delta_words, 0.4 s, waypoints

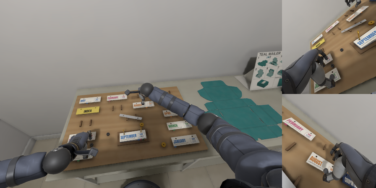R 3 608 512, 0 100 0, -13 0 99, 37, tips 15 11 113, 15 82 114, 6 43 74, -10 40 66, -21 39 60. L -258 600 199, 2 100 1, 13 1 -99, 37, tips 15 -11 113, 15 -82 114, 6 -43 74, -10 -40 66, -22 -39 59. Base. Camera 1550, 0 73 68, 100 0 0

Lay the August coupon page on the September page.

R right 0 close 1t500500500m500500500r500500500l500500500 L left 53 down 7 near 19 tipnear 1t500500500m500500500r500500500l500500500 B500500500
